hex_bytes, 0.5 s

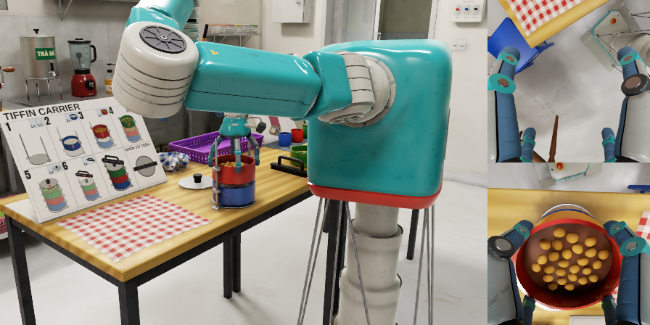R -21 353 1177, 1 100 -2, -99 1 -13, 112, tips 0 -58 125, 57 0 125, 0 67 123, -68 0 123. L -111 146 839, 0 100 1, 40 -1 92, 126, tips 0 73 123, 73 0 123, 0 -73 123, -73 0 123. Base. Camera 469, 0 29 96, 100 0 0

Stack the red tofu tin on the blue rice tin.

7F880289B8008008003B5800800800800800800800800800800800800800800800800800800000800800800800800800800800800800800800800800800
